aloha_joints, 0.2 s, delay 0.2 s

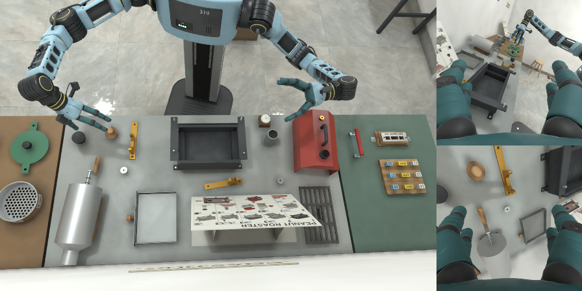R joints 84 44 -65 63 99 -99 -69, 576 -263 1069, 0 41 -91, -1 91 41, 112, tips 19 -66 131, 19 66 131, -19 66 131, -19 -66 131. L joints -12 44 52 104 133 -95 53, 366 382 1156, 41 -91 -7, -85 -41 32, 112, tips 19 66 131, 19 -66 131, -19 -66 131, -19 66 131. Torso joints 712. Base. Camera 915 191 2026, -35 0 -93, -21 98 8
[-0.211, 0.764, 0.905, 1.814, 2.326, -1.657, 0.921, 1.00, 0.019, 0.066, 0.131, 0.019, -0.066, 0.131, -0.019, -0.066, 0.131, -0.019, 0.066, 0.131, 1.468, 0.764, -1.128, 1.095, 1.735, -1.730, -1.210, 1.00, 0.019, -0.066, 0.131, 0.019, 0.066, 0.131, -0.019, 0.066, 0.131, -0.019, -0.066, 0.131, 0.712, 0.000, 0.000, 0.000]

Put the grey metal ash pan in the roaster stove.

[-0.204, 0.772, 0.890, 1.803, 2.323, -1.653, 0.915, 1.00, 0.019, 0.066, 0.131, 0.019, -0.066, 0.131, -0.019, -0.066, 0.131, -0.019, 0.066, 0.131, 1.471, 0.747, -1.132, 1.065, 1.730, -1.731, -1.222, 1.00, 0.019, -0.066, 0.131, 0.019, 0.066, 0.131, -0.019, 0.066, 0.131, -0.019, -0.066, 0.131, 0.712, 0.015, 0.000, 0.015]
